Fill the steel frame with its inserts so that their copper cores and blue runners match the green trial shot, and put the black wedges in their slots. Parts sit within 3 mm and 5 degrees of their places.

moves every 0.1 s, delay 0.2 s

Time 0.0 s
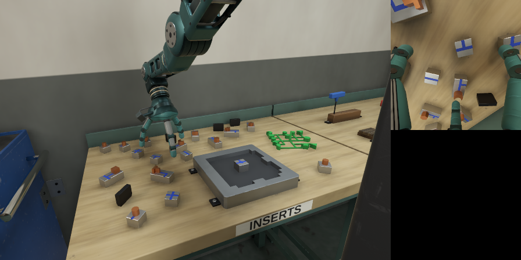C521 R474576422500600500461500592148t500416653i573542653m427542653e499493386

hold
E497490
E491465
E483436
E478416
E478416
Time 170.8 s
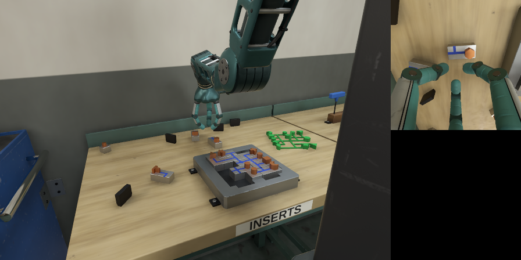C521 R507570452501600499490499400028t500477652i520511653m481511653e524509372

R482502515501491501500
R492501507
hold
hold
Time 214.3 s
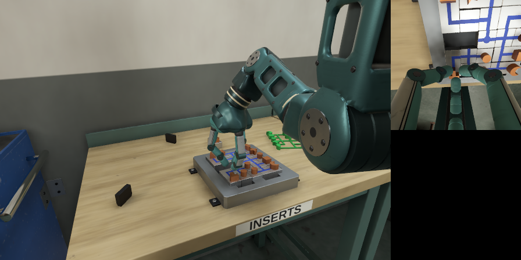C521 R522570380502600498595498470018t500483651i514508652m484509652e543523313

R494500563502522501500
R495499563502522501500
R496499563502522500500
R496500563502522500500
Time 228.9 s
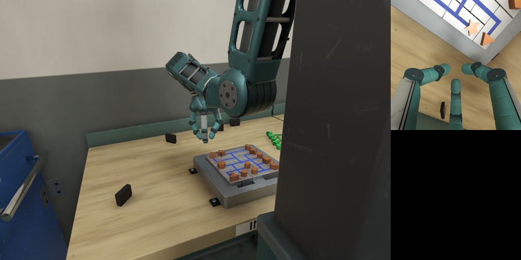C521 R506570425502600501409502459024t500480652i518510652m483510652e523521362

B555500500
B547500500
B537500500
R501498497 B526500500
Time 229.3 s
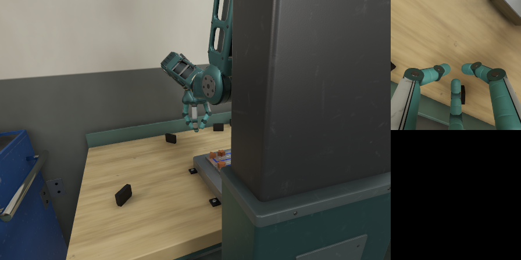C521 R500571450502600500409502459024t500480652i518510652m483510652e517521385

B515500500
hold
hold
hold
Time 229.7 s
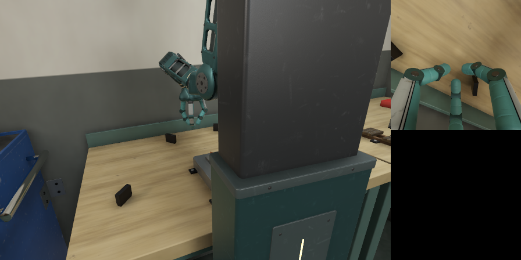C521 R498570457502600500409502459024t500480652i518510652m483510652e515521393

hold
hold
hold
hold
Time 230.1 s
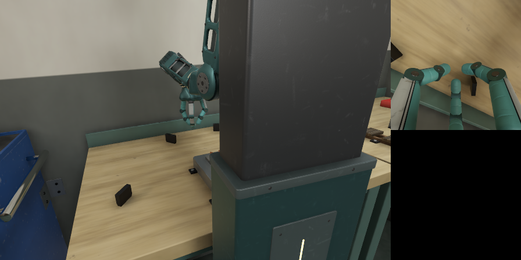C521 R498570456502600501409502459024t500480652i518510652m483510652e515521392

hold
hold
R507499505t500494500i505503500m495503500
R515499513500499500500t500489500i509505500m490506500
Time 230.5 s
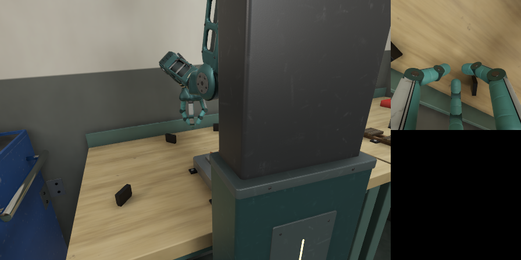C521 R498570456502600501409502459024t500480652i518510652m483510652e515521392

R528500524500497500500t500484500i514508500m486508500
R539500533500496500500t500486500i512507500m488507500
R546500538500495501500
R550500541500493501500
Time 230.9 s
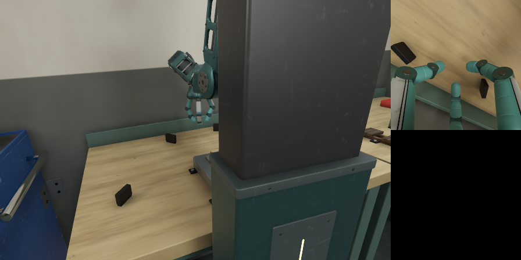C521 R510570465501600500411501455052t500465652i529517652m470517652e517521396

R550500542500492500500
R550500542501490500500
R548500540501489500500
R544500536501490499500
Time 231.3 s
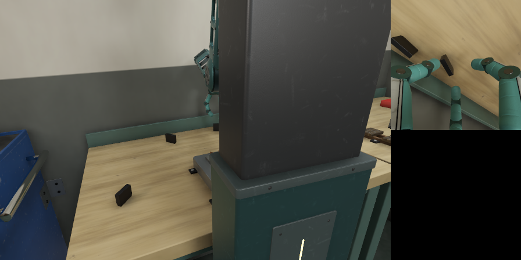C521 R532570482500600500417499445060t500461652i533519652m467519652e522518407

R532500527501492499500
R520501517501495500500
R509501507501497500500
R502500502
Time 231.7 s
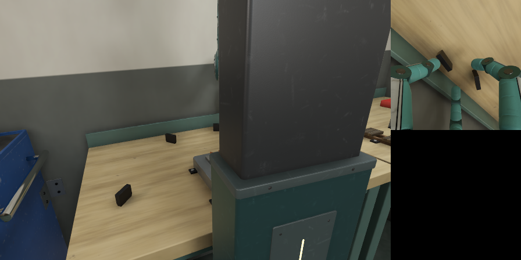C521 R547570494500600500424500435061t500461652i533519652m467519652e528514417

hold
hold
R500508499
R500517499499500500500
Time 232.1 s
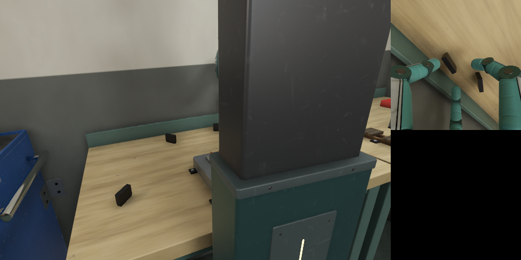C521 R547570494500600501425500434061t500461652i533519652m467519652e528513417

R500520500
R500518500
R500515500
R500512500
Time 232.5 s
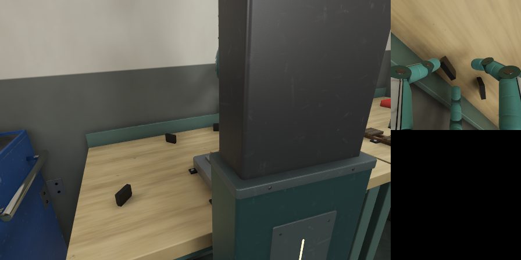C521 R548578494500600499425499434061t500461652i533519652m467519652e528513417

R500508500
R500505500
hold
hold
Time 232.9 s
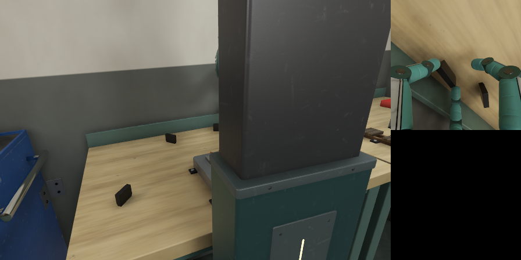C521 R548582494500600500425500434061t500461652i533519652m467519652e528513418

Rt500503500i498499500m502499500
Rt500505500i496498500m504498500
Rt500505500
Rt500499500i496498500m504498500
Ri497498500m499500500
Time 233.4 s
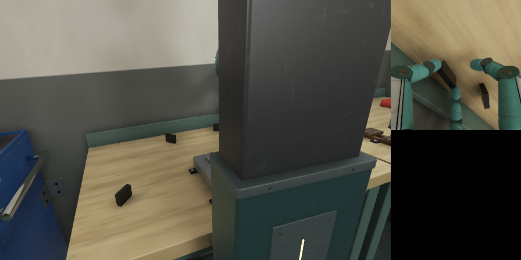C521 R548582494500600500425500434055t500464653i530517652m469518652e528513418

Rt500503499i499499500m502499499
Rt500509498i494497498m508496498
Rt500513497i490494496m513492496
R500498500t500512497i489493496m515492495
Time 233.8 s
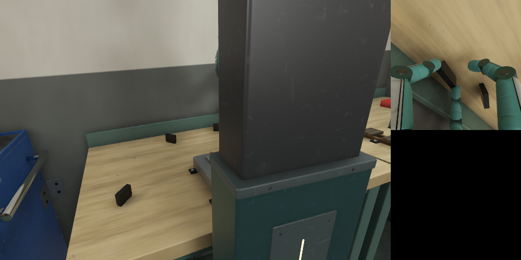C521 R548582494500600500425500434052t500465652i527516652m469518652e528513418

R500486500t500512497m515491495
R500473500
R500467500
R500466500
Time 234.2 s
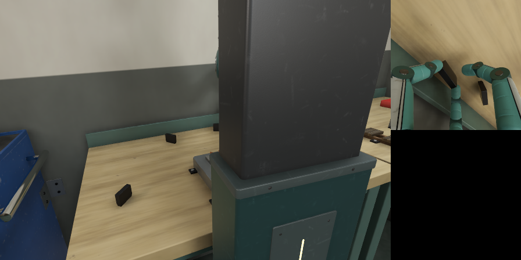C521 R548576494500600500425500434042t500466652i517510648m470517652e528513417

R500466500
R500469500
R500481500
hold
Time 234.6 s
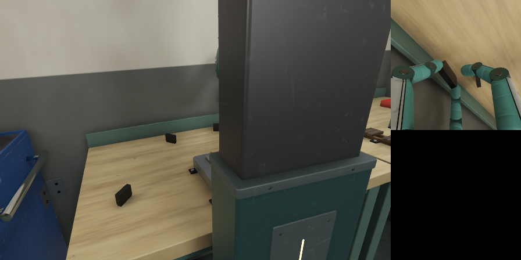C521 R548562494500600500425500434042t500466652i516509648m470517652e528513417

hold
hold
B498500500
B491500500
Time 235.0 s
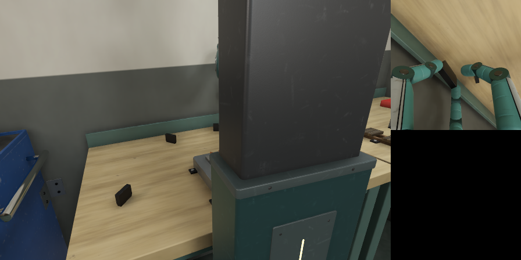C521 R548561494500600500425500434042t500466652i516509648m470517652e528513418

B481500500
B471500500
B462500501
B453500501
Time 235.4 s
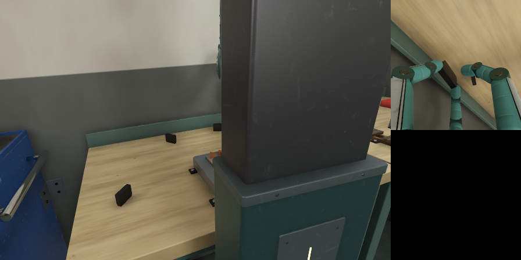C521 R549561488500600499425499434042t500466652i516509648m470517652e530513411

Rm515493495 B446500501
B441500501
Rm515493495 B437500501
Rm515493495 B434500501
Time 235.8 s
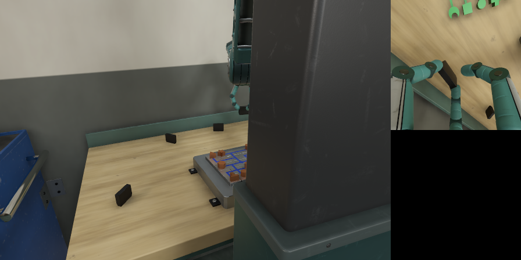C521 R555561465500600499425500434042t500466652i516509648m470517652e536513389

Rm515493495 B433500501
Rm515493495 B433500501
Rm515493495 B434500500
Rm515493495 B437500500
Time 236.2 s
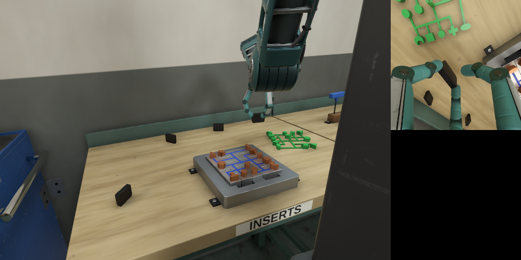C521 R563561437500600500425500434042t500466652i516509648m470517652e544513360

Rm515493495 B442500501
Rm515493495 B448500501
Rm515493495 B455500501
Rm515493495 B463500500
